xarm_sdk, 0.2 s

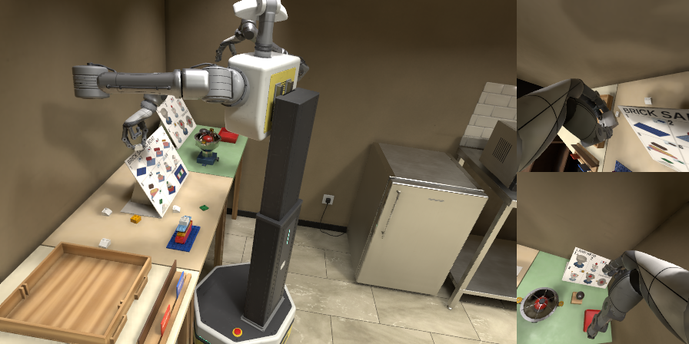R 505 -457 572, 0 0 -100, 100 0 0, 104, tips 9 -10 133, 25 112 135, 7 113 135, -11 113 131. L 447 257 334, -26 11 -96, -40 -92 0, 25, tips 15 -29 134, 25 -70 135, 7 -71 135, -12 -46 60. Base. Camera -535 1144 951, 38 -79 -48, -87 -48 11
right.set_servo_cartesian([505.5, -457.0, 572.5, -179.9, -0.1, 90.0])
right.set_gripper_position(850)
right.move_thumb(8.8, -10.0, 133.1)
right.move_index(24.9, 112.2, 134.9)
right.move_middle(6.5, 112.7, 135.3)
right.move_ring(-11.4, 113.1, 131.3)
left.set_servo_cartesian([446.8, 256.7, 333.5, -179.9, 16.3, -23.7])
left.set_gripper_position(208)
left.move_thumb(15.0, -28.9, 133.6)
left.move_index(25.4, -70.0, 135.3)
left.move_middle(6.7, -71.0, 135.1)
left.move_ring(-11.6, -46.3, 60.2)
base.move(0.0, 0.0, 0.0)

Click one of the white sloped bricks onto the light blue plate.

right.set_servo_cartesian([505.4, -457.0, 572.6, -179.9, 0.0, 90.0])
left.set_servo_cartesian([426.9, 256.3, 320.3, -179.9, 16.4, -25.3])
left.set_gripper_position(86)
left.move_thumb(15.0, -61.9, 120.7)
left.move_index(23.3, -52.0, 129.3)
left.move_middle(6.1, -54.0, 127.5)
base.move(0.0, 0.1, 0.0)
